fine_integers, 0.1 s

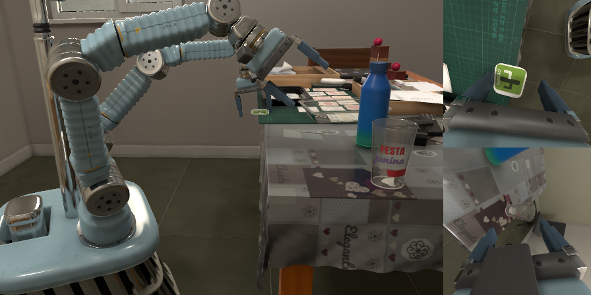R 482 -475 198, 65 -44 -62, 50 -37 79, 94. L 615 39 6, 15 -7 -99, -89 43 -16, 94. Camera 36 -1157 345, 33 88 -34, 93 -36 -2
48171,-47462,19774,20423,10454,5359,9395,61488,3946,631,-16217,25789,-2115,9398

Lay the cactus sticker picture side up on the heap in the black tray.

48172,-47463,19785,20411,10452,5357,9395,61495,3960,1263,-16103,25613,-2463,9400
